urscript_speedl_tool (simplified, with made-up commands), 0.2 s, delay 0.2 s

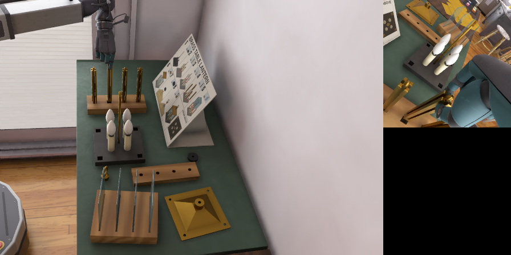R -197 900 1299, -1 100 0, 22 0 -98, 0, tips 15 33 122, 16 61 122, 7 31 73, -8 28 66, -16 31 57. Base. Camera 1906, 10 67 73, 99 -15 0

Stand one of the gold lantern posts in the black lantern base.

speedl(in_tool([0.096, 0.183, -0.073, 0.00, 0.00, 0.00]), a=5)
rq_move(255)
set_thumb([0.000, 0.000, 0.000])
set_index([0.000, 0.000, 0.000])
set_middle([0.000, 0.004, -0.007])
set_ring([0.001, 0.003, -0.005])
set_little([0.000, 0.000, 0.000])
set_base([0.000, 0.000, 0.00])
